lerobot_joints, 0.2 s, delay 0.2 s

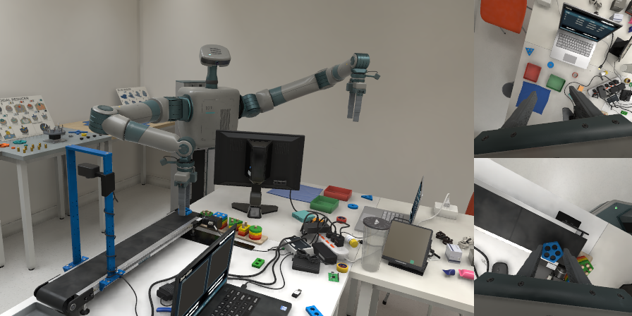R joints 93 65 -106 118 -96 77 6, 507 -372 109, 0 0 -100, -73 68 0, 53. L joints 129 53 -109 79 -70 106 -98, 605 455 459, 1 0 -100, 84 -55 0, 84. Torso joints 670. Base. Camera 1809 -1034 732, -79 55 -26, 56 83 5
{"right_j1.pos": 92.9, "right_j2.pos": 65.0, "right_j3.pos": -106.2, "right_j4.pos": 117.7, "right_j5.pos": -95.5, "right_j6.pos": 77.2, "right_j7.pos": 5.9, "right_grip.pos": 41, "left_j1.pos": 128.7, "left_j2.pos": 53.1, "left_j3.pos": -109.0, "left_j4.pos": 79.4, "left_j5.pos": -70.3, "left_j6.pos": 106.2, "left_j7.pos": -98.1, "left_grip.pos": 66, "t1.pos": 669.6, "forward.pos": 0.0, "left.pos": 0.0, "turn_left.pos": 0.0}

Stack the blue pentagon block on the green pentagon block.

{"right_j1.pos": 93.4, "right_j2.pos": 56.9, "right_j3.pos": -105.4, "right_j4.pos": 127.5, "right_j5.pos": -97.0, "right_j6.pos": 78.7, "right_j7.pos": 21.4, "right_grip.pos": 34, "left_j1.pos": 128.7, "left_j2.pos": 53.1, "left_j3.pos": -109.0, "left_j4.pos": 79.4, "left_j5.pos": -70.3, "left_j6.pos": 106.1, "left_j7.pos": -98.1, "left_grip.pos": 66, "t1.pos": 670.0, "forward.pos": 0.1, "left.pos": 0.0, "turn_left.pos": 0.0}
